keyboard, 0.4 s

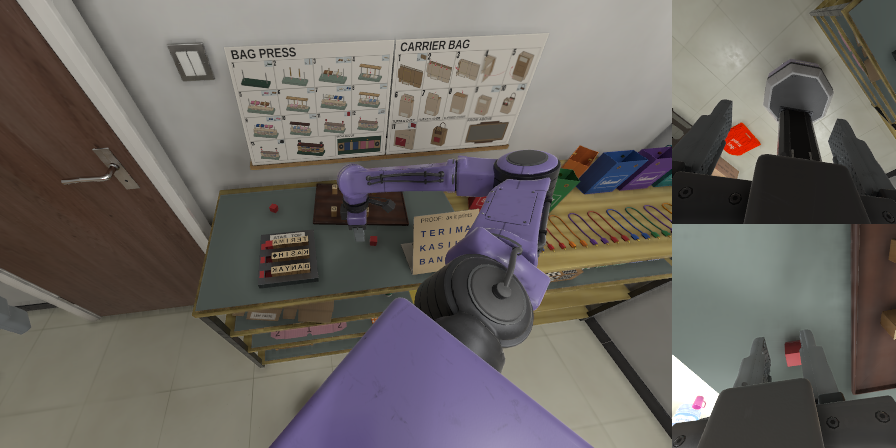R 74 623 470, 15 99 -1, 8 0 100, 31. L -394 287 58, 0 100 0, 69 0 72, 94. Head -46 51. Camera 693, 0 78 63, 100 0 0

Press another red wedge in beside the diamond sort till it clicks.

R> d16 f6 w2 e1
